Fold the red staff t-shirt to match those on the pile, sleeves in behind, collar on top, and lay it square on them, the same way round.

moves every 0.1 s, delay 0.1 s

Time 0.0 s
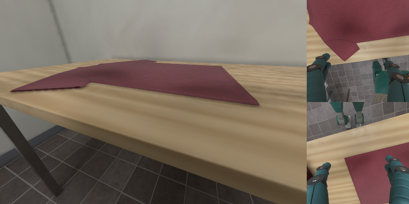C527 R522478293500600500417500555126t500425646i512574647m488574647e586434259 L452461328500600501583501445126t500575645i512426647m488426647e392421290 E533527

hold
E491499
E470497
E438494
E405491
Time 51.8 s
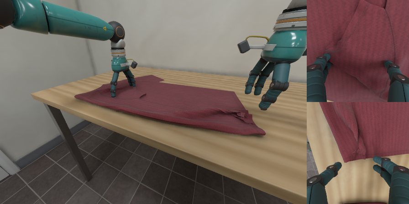C529 R571535315499600500545501589074t500453646i512543647m488544647e602471248 L464552377501600502456502410126t500574645i512427647m488427647e417486318 E526529

Rt500503500 Lt500497502
R501500501t500503500 Li500501500
Rt500503500i500497500m500497500 Lt500496502
Rt500508499i500493499m500493499
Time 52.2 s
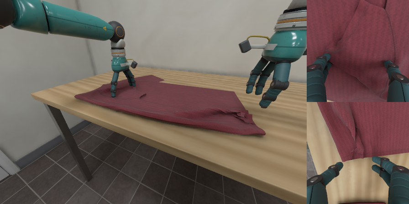C529 R572535316499600500545501589069t500456646i512542647m488542647e602471248 L464552377501600502456502410126t500574646i512428647m488427647e417486318 E526529

Rt500504500i500496500m500496500 Lt500497501
R498501499t500502500i500499500m500499500
R496501498501500500500t500508500i500494500m500494500
R495501496t500504500i500496500m500496500
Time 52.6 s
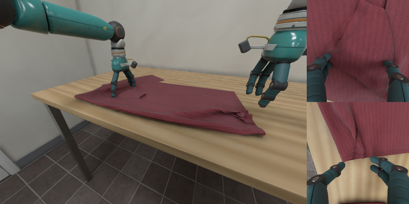C529 R572535316499600500545500590060t500461645i512537646m488538647e602471248 L464552377501600502456502410126t500573646i512427647m488427647e417486318 E526529

R493502495502500499500t500505500i500495500m500495500 Lt500498501
R491503494503500498500t500505500i500495500m500495500
R490504492503500498500t500507499i500495499m500495499 Lt500498500i500500499
R490504492503500498500t500518496i500487498m500487498 Lt500498500
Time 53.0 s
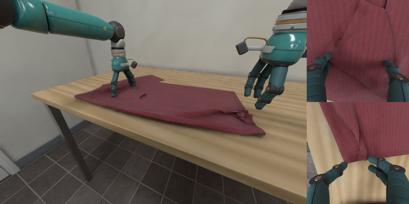C529 R569536314501600503544496589047t500467645i512531646m488532647e603471247 L464552377501600502456502410126t500574646i512428647m488427647e417486318 E526529

R490505492503500499500t500505500i500496500m500495500
R490506492504500499500t500503501i500497501m500497501
R491507493504500498500t500500502i500498501m500497501
R492507494504500498500t500503501i500496501 Lt500498501i500500501
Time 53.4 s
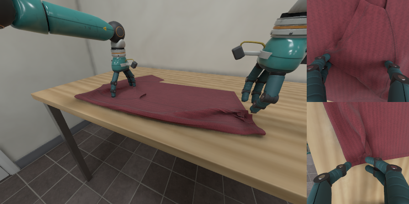C529 R565538310504600509544490589033t500476645i512525646m488525646e605472245 L464552377501600502456502410126t500574645i512427646m488427647e417486318 E526529

R492508495503500498500t500508500i500491500m500491500
R494508496503500498500t500505500i500490500m500490500e501500499
R495508497504499499500t500505500i500491500
R497508498504499499500t500504500i500495500
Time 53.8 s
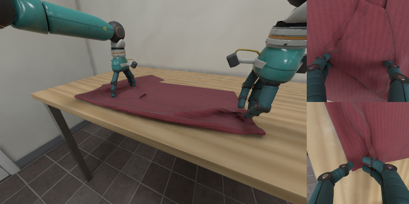C529 R562541309507599514544484588018t500482645i512517647m488516647e605473245 L464552377501600502456502410126t500574645i512427647m488427647e417486318 E526529

R499510498502500499500t500504500i500495500m500495500
R500510499501500499500t500505500m500497500
R499511500t500507497i500494498m500494498 Li500501500
R499511500t500502500i500499500m500499500
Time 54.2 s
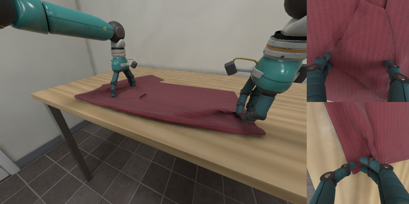C529 R561545308509598517543480588007t500487645i512511647m488511647e606475244 L464552377501600502456502410126t500574645i512427647m488427647e417486318 E526529

R500511500t500506498i500495498m500495498
R501509501t500497502i500501501m500502501
R500507501t500498501m500501501
R500506500
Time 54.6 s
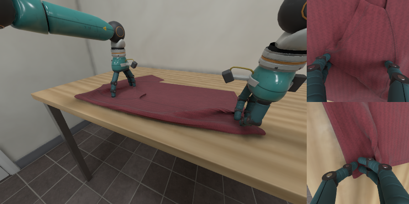C529 R561549308509598517543481588002t500490645i512509646m488509646e605477244 L464552377501600502456502410126t500574645i512427646m488427647e417486318 E526529

R500505500
Ri500501500
hold
Lt500497501
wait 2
R500502500
R500503501
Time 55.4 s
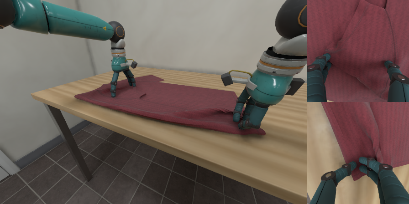C529 R561551308509598517543481588006t500488645i512511647m488510647e605478244 L464552377501600502456502410126t500574645i512427646m488427647e417486318 E526529

R500504501
R500504501
R500504501 Li500500501
R500503501
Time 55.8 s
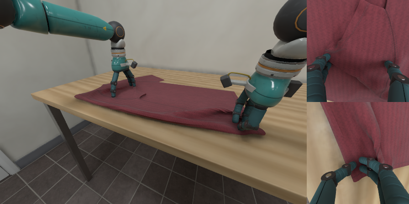C529 R561552308509598517543481588006t500488645i512511647m488510647e605479244 L464552377501600502456502410126t500574645i512427646m488427647e417486318 E526529

R501504501
Rt500500501
Rt500499501 Li500501500
Lt500497502
Rt500498502
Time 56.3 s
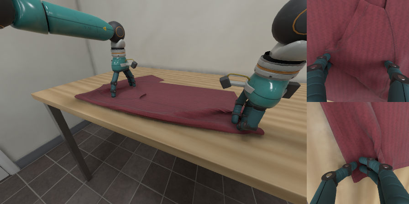C528 R561553309509598517543481588004t500490645i512511647m488510647e605480244 L464552377501600502456502410126t500574645i512427647m488427647e417486318 E526529

Rt500497502
R501504500
Lt500497501
R501503500t500496502 Li500502501m500502501
Lt500494502i500505502m500505502
Rt500495502 Lt500492502i500507502m500507502
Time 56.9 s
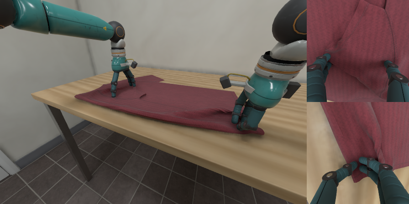C528 R561553309509598517543481588004t500490645i512511647m488510647e605480244 L464552377501600502456502410126t500573646i512427647m488427647e417486318 E526529

hold
Rt500495502 Lt500493502
L501503501t500495501m500501500
Rt500494502 Lt500498500i500500499m500499499
Lt500499500m500498499
R501503501t500491502i500502500m500502500
